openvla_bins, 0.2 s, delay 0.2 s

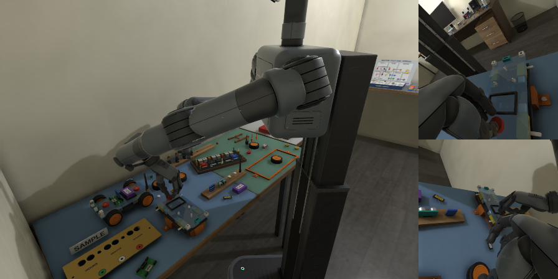R -97 73 1060, 4 91 42, -10 42 -90, 31, tips 17 14 109, 27 79 110, 6 44 75, -13 40 67. L -152 205 875, 3 90 43, -98 -5 18, 9, tips 18 -36 122, 25 -62 125, 6 -62 125, -13 -40 67. Base. Camera 632, -4 -91 -42

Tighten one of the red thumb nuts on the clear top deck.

128 128 128 128 128 128 83 128 128 128 128 128 128 128 128 128 128 128 128 128 128 129 130 209 165 77 128 130 128 128 128 128 128 128 128 128 128 128 128 128 128
